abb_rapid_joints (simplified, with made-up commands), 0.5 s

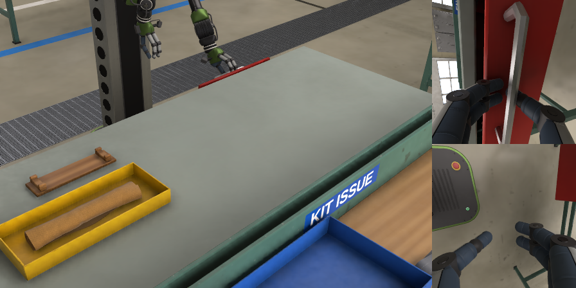R joints -48 -29 105 14 -88 49, 215 -92 802, 37 -2 -93, 93 -3 37, 33, tips 0 -26 145, 12 24 146, -12 24 146. L joints -23 -6 59 -22 -27 37, 493 117 740, 93 -4 -36, -36 2 -93, 3, tips 0 11 145, 12 -9 146, -12 -9 146. Torso joints 758. Base. Camera 1860 -1442 1724, -57 61 -54, 72 69 2
T_ROB_R: MoveAbsJ [-48.1,-28.9,105.2,13.6,-88.4,48.6], v10, fine, tool0;
T_ROB_R: g_MoveTo 33.0;
T_ROB_R: Set_thumb [0.0,-25.7,145.3];
T_ROB_R: Set_index [11.5,24.4,146.3];
T_ROB_R: Set_middle [-11.5,24.5,146.4];
T_ROB_L: MoveAbsJ [-22.5,-5.8,58.5,-21.8,-26.8,37.0], v10, fine, tool0;
T_ROB_L: g_MoveTo 3.2;
T_ROB_L: Set_thumb [0.0,11.2,145.3];
T_ROB_L: Set_index [11.5,-9.3,145.7];
T_ROB_L: Set_middle [-11.5,-8.8,145.9];
Set_torso [757.8];
Set_base [0.0,0.0,0.0];

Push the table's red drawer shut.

T_ROB_R: MoveAbsJ [-48.1,-28.9,105.2,13.6,-88.4,48.5], v10, fine, tool0;
T_ROB_R: g_MoveTo 33.1;
T_ROB_R: Set_thumb [0.0,-25.9,145.0];
T_ROB_R: Set_index [11.5,23.8,146.0];
T_ROB_R: Set_middle [-11.5,24.8,146.5];
T_ROB_L: MoveAbsJ [-20.8,-1.1,52.7,-22.9,-24.5,36.5], v60, fine, tool0;
T_ROB_L: g_MoveTo 4.0;
T_ROB_L: Set_thumb [0.0,11.4,145.2];
T_ROB_L: Set_index [11.5,-9.6,147.0];
T_ROB_L: Set_middle [-11.5,-10.7,147.0];
Set_base [0.1,0.0,0.0];
